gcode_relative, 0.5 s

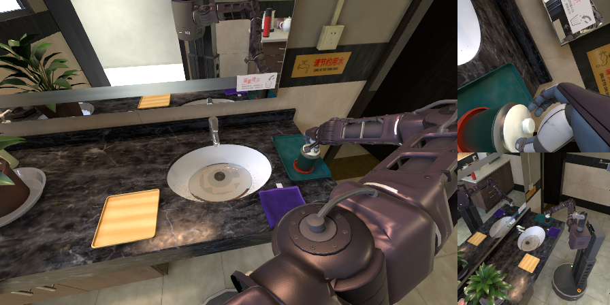R 242 -662 131, -15 -32 -93, 84 -54 5, 41, tips 13 12 105, 20 67 105, 5 66 105, -9 34 52, -18 33 46. Base. Head -44 46. Camera 107 -60 637, 49 -48 -72, -70 -71 0

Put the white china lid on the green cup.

G91 G1 X10.9 Y11.1 Z55.2 A0.0 B0.0 C0.0 S40.7
M100 (ring) 0.0 0.0 2.1
M100 (little) -0.3 0.0 0.9
